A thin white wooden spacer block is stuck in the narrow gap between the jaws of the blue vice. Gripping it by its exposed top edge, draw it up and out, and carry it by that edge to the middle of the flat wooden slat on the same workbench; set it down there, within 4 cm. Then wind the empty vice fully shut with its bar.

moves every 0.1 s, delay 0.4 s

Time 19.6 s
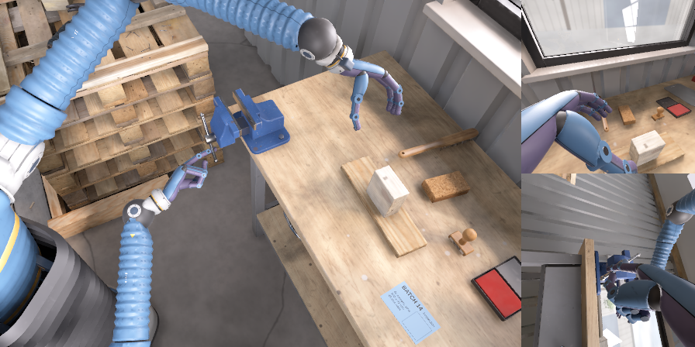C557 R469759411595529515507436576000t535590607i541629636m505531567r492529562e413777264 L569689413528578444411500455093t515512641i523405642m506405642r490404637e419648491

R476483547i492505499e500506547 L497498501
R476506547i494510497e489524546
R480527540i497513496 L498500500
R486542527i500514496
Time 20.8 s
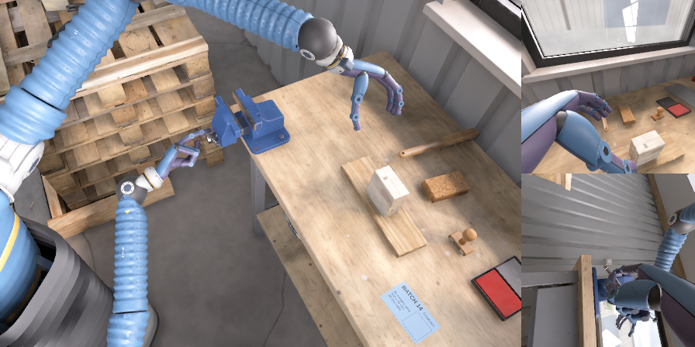C557 R462759428595529515508434575000t535590607i524631636m505531567r492529562e409784282 L569689413528578444411500455093t515512641i523405642m506405642r490404637e419648491

R504446490i490490506e517471493 L497499499
R495447510i487490505e516477514 L497499500
R486454528i488496502e515480531
R480472541i491501500e513483540
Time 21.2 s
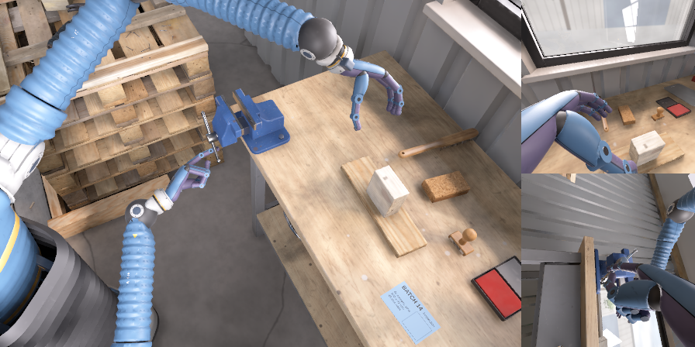C557 R471757411595529515507436577000t535590607i541629636m505531567r492529562e413776264 L570689413528578444411500455093t515512641i523405642m506405642r490404637e419648491

R476492547i494507498e505495544 L498500501
R477513545i497510497e495512539
R481532537i500513496e488522529 L498499499
R489545522i501514496e483530511
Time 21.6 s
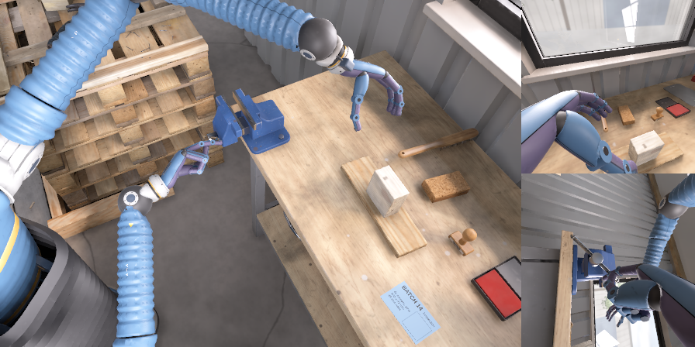C557 R470738413595529515507437577000t535589608i531606646m505531567r492529562e421764268 L569688412528578444411500455093t515512641i523405642m506405642r490404637e419648491

R497552504i504510497e473545495
R506550485i506506498e474542476
R514541468i508500500e484524460
R519526461i508496502e494507454 L498498499
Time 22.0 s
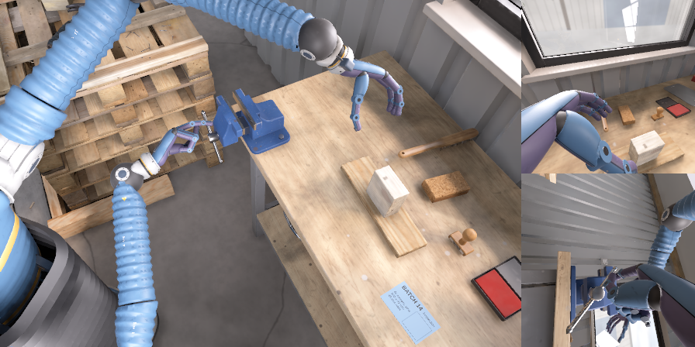C557 R462742430595529514508435575000t535590607i519608645m505531567r492529562e421766286 L570689412528578444411500455093t515512641i523405642m506405642r490404637e419648491

R518510462i505489506e499497458
R513500472i505485507e502495469 L497499500
R507498485i503484508e501496483
Ri501486506e499500492
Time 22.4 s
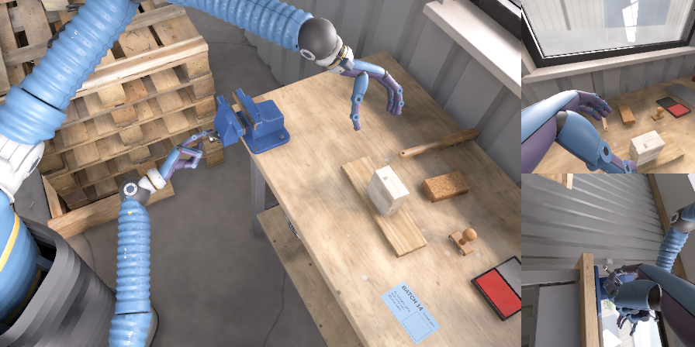C557 R464760427595529515508434575000t535590607i523632635m505531567r492529562e411781280 L569689413528578444411500455093t515512641i523405642m506405642r490404637e419648490

Ri499489504
hold
R499499499i498493502 L498499500
R499499499i498496501 L498499500
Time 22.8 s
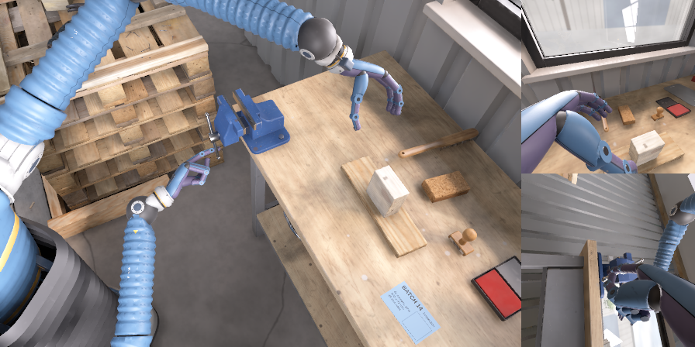C557 R469763416595529515507435576000t535590607i534623640m505531567r492529562e412779269 L569689412528578444411500455093t515512641i523405642m506405642r490404637e419648491

L497499500
Ri498500500
Ri497500500
Ri497501500
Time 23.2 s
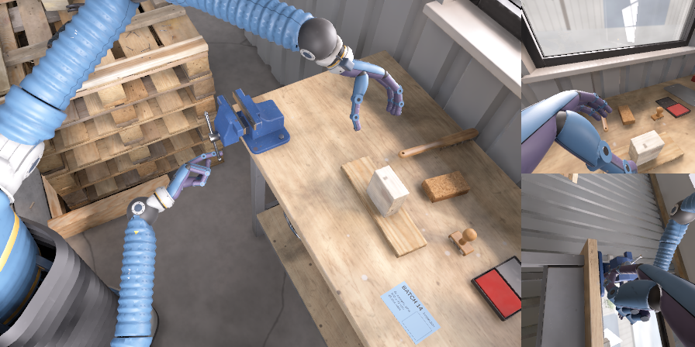C557 R470762416595529515508435576000t535590607i534614643m505531567r492529562e412779269 L569689412528578444411500455093t515512641i523405642m506405642r490404637e419648491

Ri496501500
Ri496502499
Ri495503499
Ri496503499
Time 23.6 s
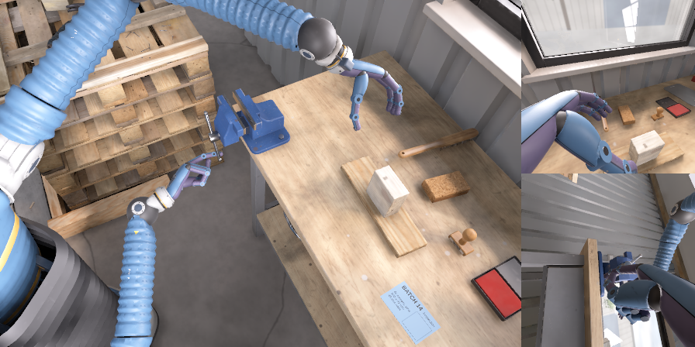C557 R470762416595529515508435576000t535590607i533613643m505531567r492529562e412779269 L569688412528578444411500455093t515512641i523405642m506405642r490404637e419648491

hold
Ri498502500
hold
R501495494i499502500
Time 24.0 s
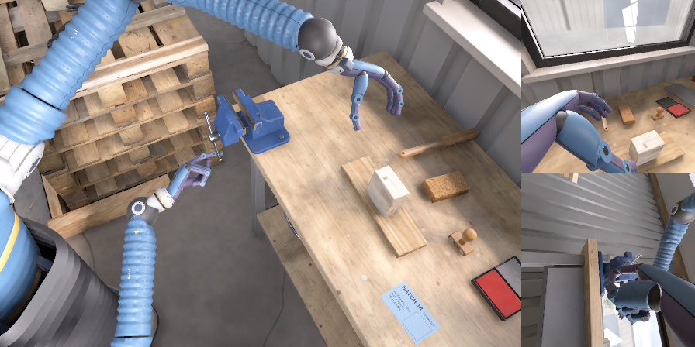C557 R470762416595529515508436576000t535590607i530615642m505531567r492529562e412779269 L569689412528578444411500455093t515512641i523405642m506405642r490404637e419648491

R506488485
R509477480
R509465480i497501499e511479480
R505456489e515474489
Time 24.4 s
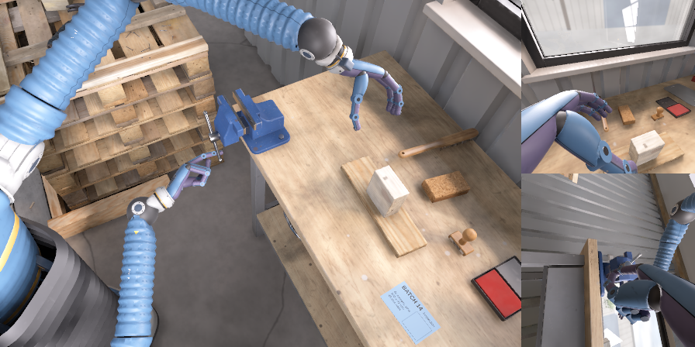C557 R470762416595529515508436576000t535590607i528618642m505531567r492529562e412779269 L569689412528578444411500455093t515512641i523405642m506405642r490404637e419648491

R499449502i495501499e517473504
R491453519e515479520
R483463533i495506498e511487535 L497499501
R478480543i497509497e505498542
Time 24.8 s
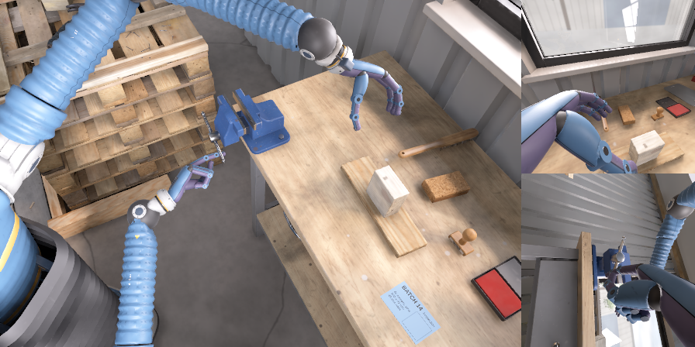C557 R473755409595529515508436577000t535590607i532618642m505531567r492529562e415773263 L569689412528578444411500455093t515512641i523405642m506405642r490404637e419648491

R476499547i499511497e498507544
R478519542i501512496e492516536 L498499500
R483535533i502511496e487522524
R490547518i504509496e485526506
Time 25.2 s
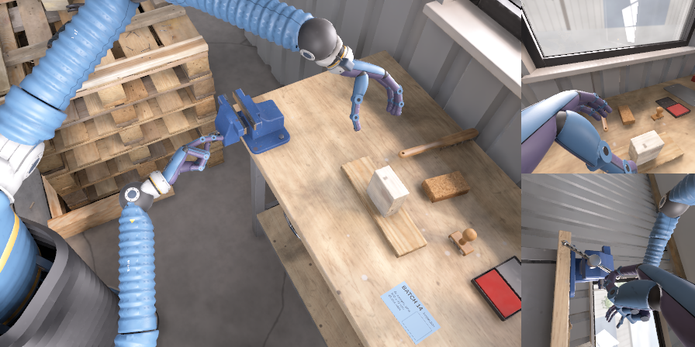C557 R471737415595529514508436577000t535590607i527611644m505531567r492529562e422763271 L569688412528578444411500455093t515512641i523405642m506405642r490404637e419648491

R498551502i507505498e476538492 L498498499
R507547483i508500500e473541476
R514539468i509497502
R520522458i507491504
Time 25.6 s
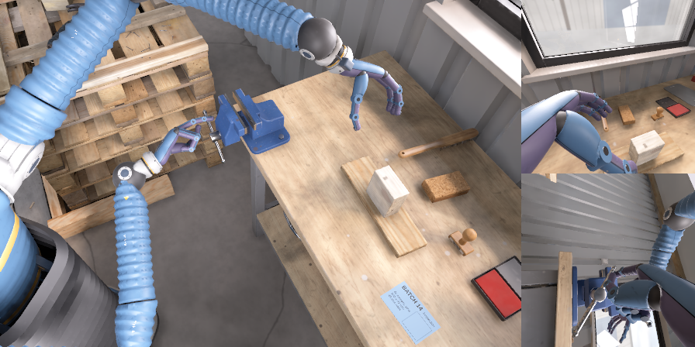C557 R463743432595529514508435575000t535590607i521620641m505531567r492529562e419768287 L569689412528578444411500455093t515512641i523405642m506405642r490404637e419648491

R523504453i505486507e505489449 L498499499
R521483457i500484508e515473453
R517465465i497483508e518468464 L497499500
R510454480i494487506e517470481 L497499500
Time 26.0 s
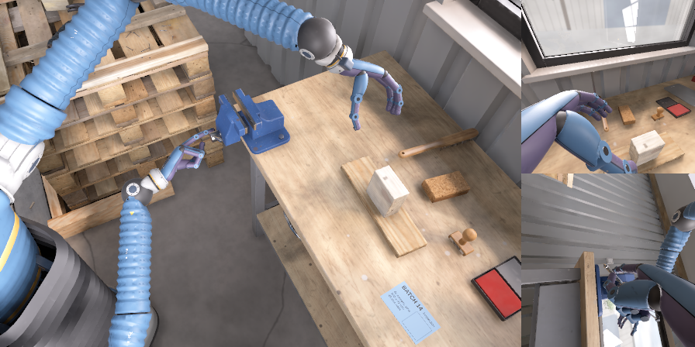C557 R466760427595529515508434575000t535590607i529635634m505531567r492529562e410783281 L569688413528578444411500455093t515512641i523405642m506405642r490404637e419648491

R502448495i491490505e516473498 L498499499
R492450515i489493503e515478517 L498498500
R485460531i490500501e512485533 L497499501
R479477542i492503499e505496542
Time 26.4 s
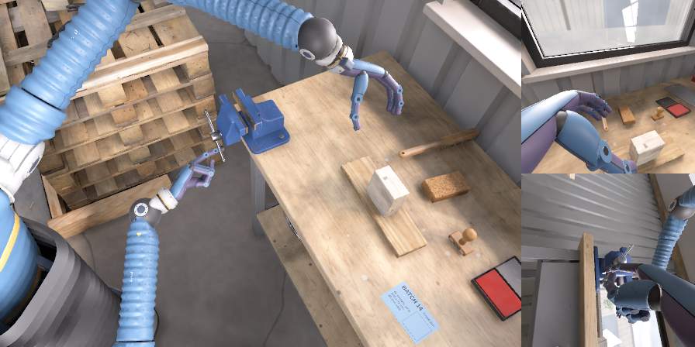C557 R474756411595529515507436577000t535590607i543624638m505531567r492529562e415773264 L569688413528578444411500455093t515512641i523405642m506405642r490404637e419648491

R477495547i495511497e498506545
R478515544i495515496e492516539
R482532536i499518496e487523528 L498500500
R489545522i500516496e479535513
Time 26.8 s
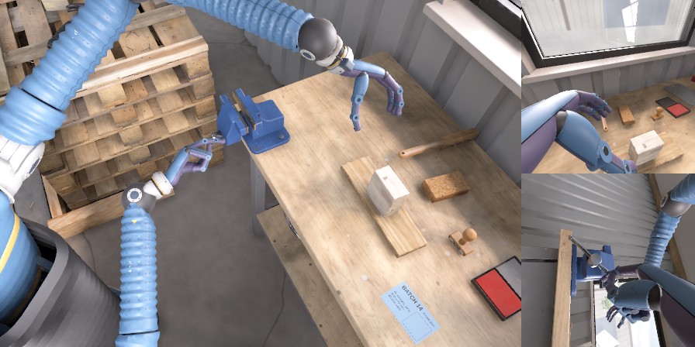C557 R472737415595529515507436577000t535589608i533602646m505531567r492529562e422762270 L569688412528578444411500455093t515512641i523405642m506405642r490404637e419648491

R497551506i504508497
R506550487i506505498
R513541471i508499501e491516462
R519526459i507495502e497504453
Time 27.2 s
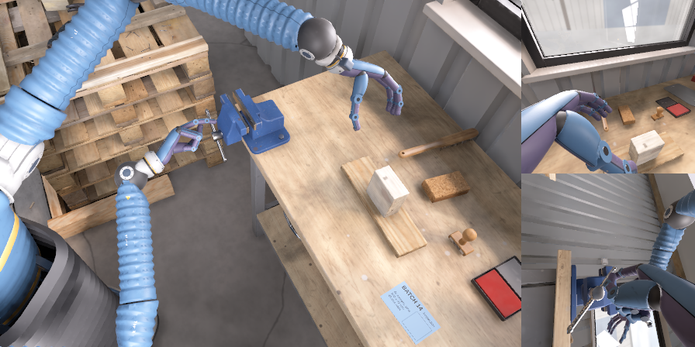C557 R465742432595529514508435575000t535590607i520611644m505531567r492529562e420767287 L569689412528578444411500455093t515512641i523405642m506405642r490404637e419648491

R523508453i505489505e502495449 L498499499
R522487456i503485507e506485454
R518469462i498485508e510478463 L497499500
R511455476i496484508e519464476
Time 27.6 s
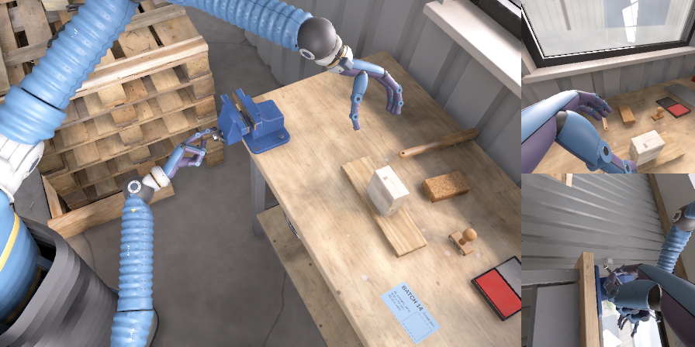C557 R467760429595528515508434575000t535590607i524633635m505531567r492529562e412779282 L569688413528578444411500455093t515512641i523405642m506405642r490404637e419648491

R504449492i492488506e521462492 L498499499
R495450512i491492503e517471513 L498499500
R486457528i492498501e513482530
R479473540i493503499e507494541 L497500502
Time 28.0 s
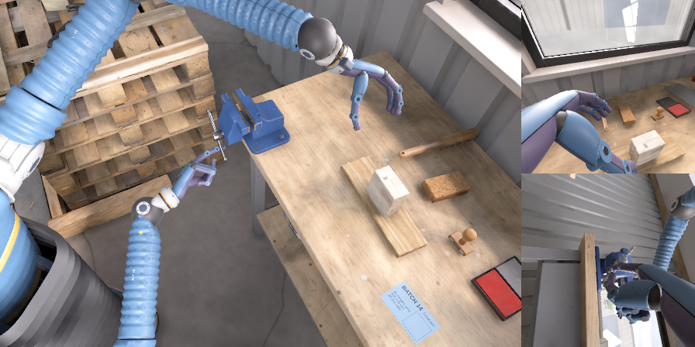C557 R475756412595529515507436577000t535590607i541627637m505531567r492529562e415773265 L569688413528578444411500455093t515512641i523405642m506405642r490404637e419648491

R476492547i495508498e498510546
R478512545i495511497e488526543
R481530538i499513496e483531532 L498499499
R488543524i500517495e483529515 L498499499
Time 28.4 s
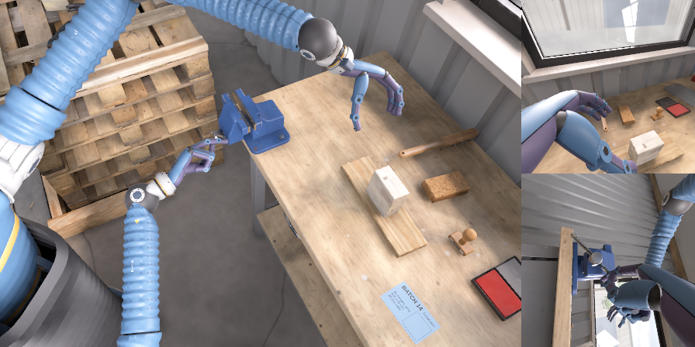C557 R474738415595529515507436577000t535589608i533603646m505531567r492529562e424759269 L569688412528578444411500455093t515512641i523405642m506405642r490404637e419648491

R495550509i507512497e481531499
R504551491i508507498e474542483
R512544474i510501500e477535468
R518529462i509498501e489516457 L498498499
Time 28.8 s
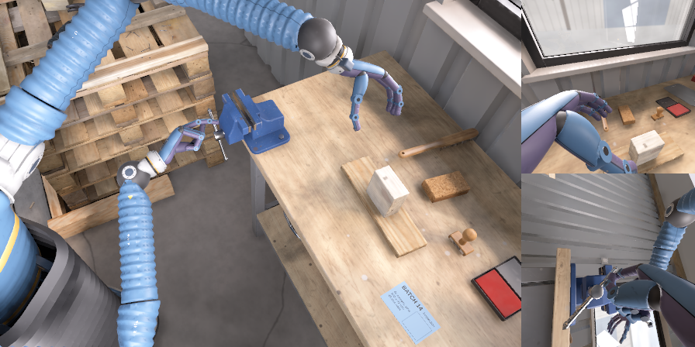C557 R466741432595529514508435575000t535590607i520607645m505531567r492529562e421766287 L569689412528578444411500455093t515512641i523405642m506405642r490404637e419648491

R522511454i505496502e499499451
R522491455i503491504e509483453
R519472460i498488506e518468459 L497499499
R512457474i494487507e519465474 L497499500
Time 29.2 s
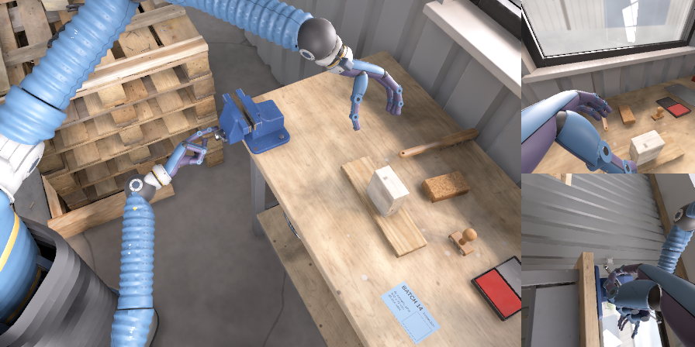C557 R468759430595529515508434575000t535590607i525631636m505531567r492529562e411781284 L569689413528578444411500455093t515512641i523405642m506405642r490404637e419648491

R505448489i490489506e517469491 L497499499
R496448508i488487507e515476510 L497498500
R487455525i488495503e510488529
R480470539i492500501e502504542 L498500502
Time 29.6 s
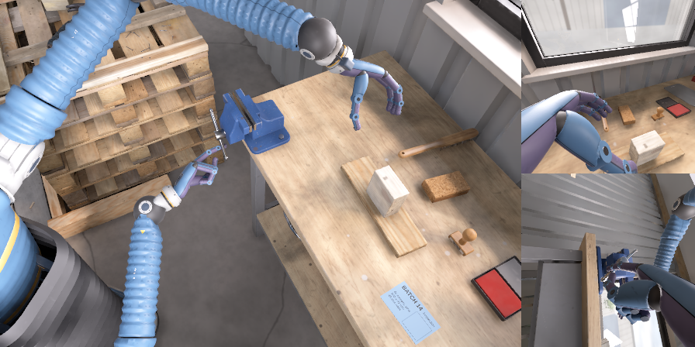C557 R476758413595529515507436577000t535590607i542629635m505531567r492529562e415774266 L569688413528578444411500455093t515512641i523405642m506405642r490404637e419648491

R477488546i494507498
R478506544i497511497 L498499500
R482520537i500513496
R487527526i501515496e490516517
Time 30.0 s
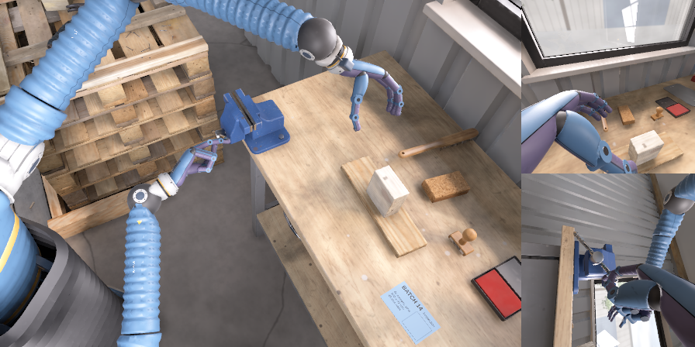C557 R476738415595529515507436577000t535589608i532605646m505531567r492529562e422762269 L569688412528578444411500455093t515512641i523405642m506405642r490404637e419648491

R491529515i502512496e492513506
R495526507i504508498
R497520502i506506498
R498512500i507502499 L497499499
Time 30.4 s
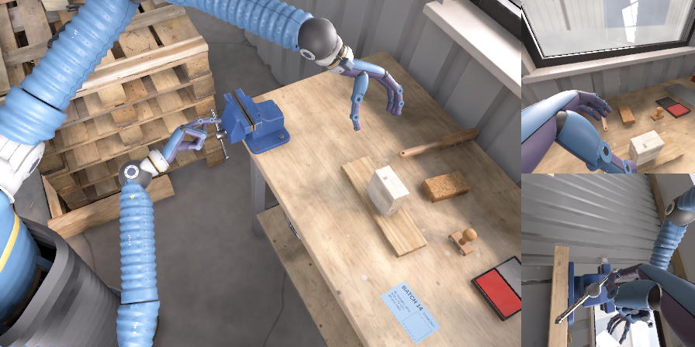C557 R468739431595529514508435575000t535590607i521607645m505531567r492529562e419768288 L569688412528578444411500455093t515512641i523405642m506405642r490404637e419648491

Ri507500500
R498504500i507497501 L498499500
Ri508496502
R498503500i508495502
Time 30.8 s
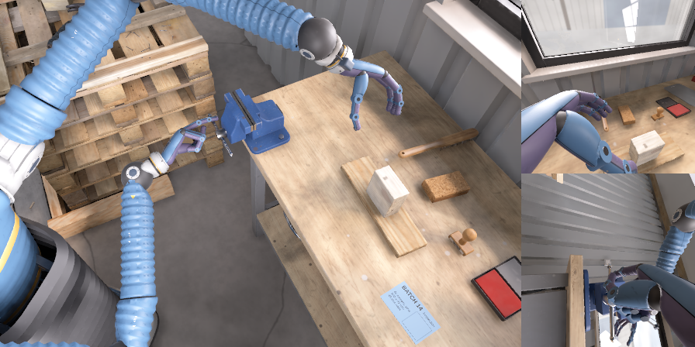C557 R466749436595528515508434575000t535590607i522623641m505531567r492529562e416773290 L569688413528578444411500455093t515512641i523405642m506405642r490404637e419648491

R496498499i509493503
R493492496i509492503
R486487492i510490503e506492488
R479485488i507490503
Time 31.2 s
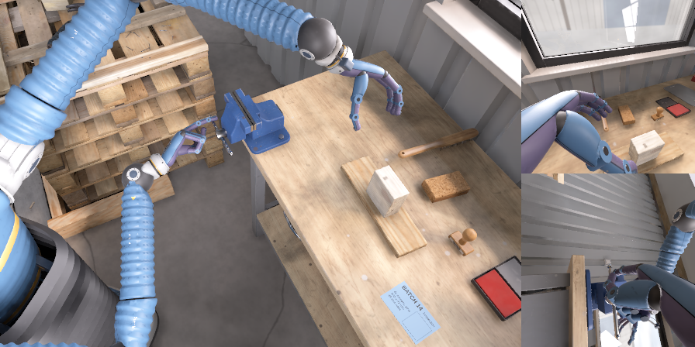C557 R466750435595529515508434575000t535590607i524627639m505531567r492529562e416774290 L569688412528578444411500455093t515512641i523405642m506405642r490404637e419648491

R470483484i503491502
R463482481i496500500
R462482482i494504499e501500487
R466482484i495505499e502497489
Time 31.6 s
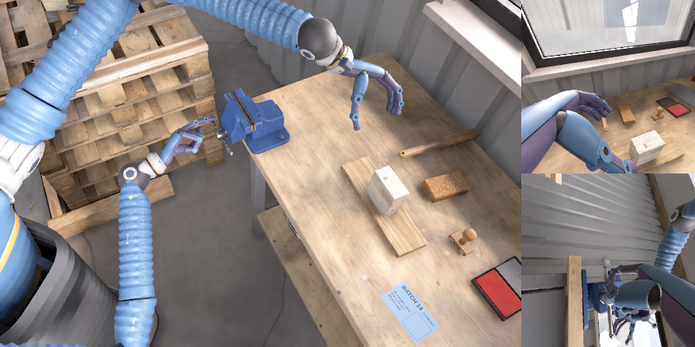C557 R464746434595529515508434575000t535590607i533621641m505531567r492529562e417773289 L569689413528578444411500455093t515512641i523405642m506405642r490404637e419648491

R473484487i497502500
R478487490
R486492494
R493496497
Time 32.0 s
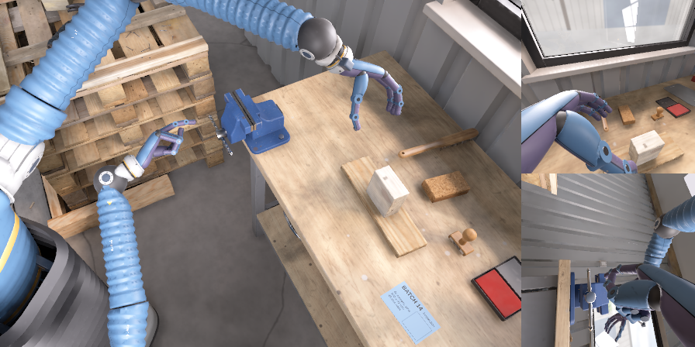C557 R450739426595529515508435576000t535590607i532616642m505531567r492529562e417772285 L569688412528578444411500455093t515512641i523405642m506405642r490404637e419648491

hold
hold
hold
hold
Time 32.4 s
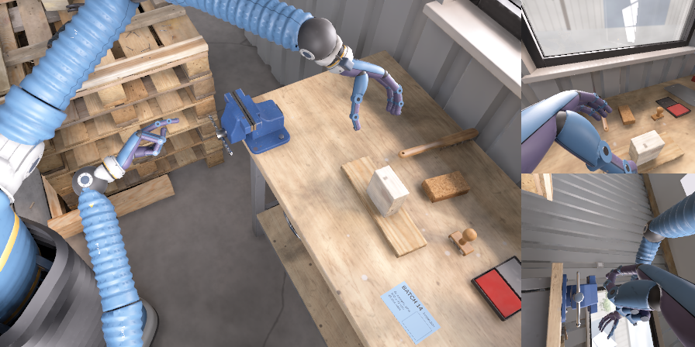C557 R441733422595529515508435576000t535590607i530618642m505531567r492529562e417772285 L569688413528578444411500455093t515512641i523405642m506405642r490404637e419648491

hold
hold
hold
hold
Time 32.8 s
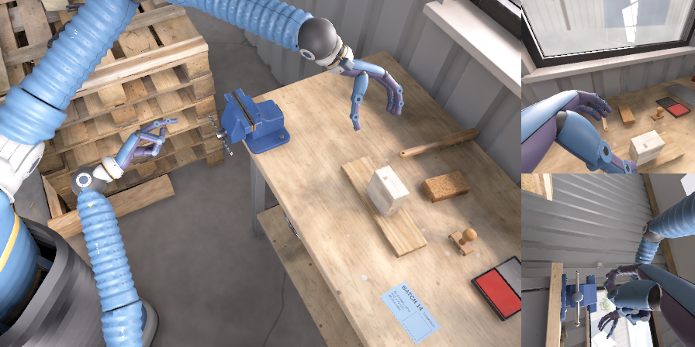C557 R441733422595529515508435576000t535590607i529618642m505531567r492529562e417772285 L569689413528578444411500455093t515512641i523405642m506405642r490404637e419648491

hold
hold
hold
hold
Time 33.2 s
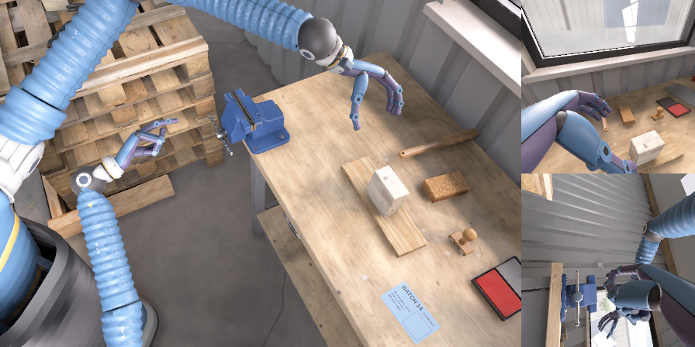C557 R441733422595529515508435576000t535590607i529618642m505531567r492529562e417772285 L569688412528578444411500455093t515512641i523405642m506405642r490404637e419648491

done
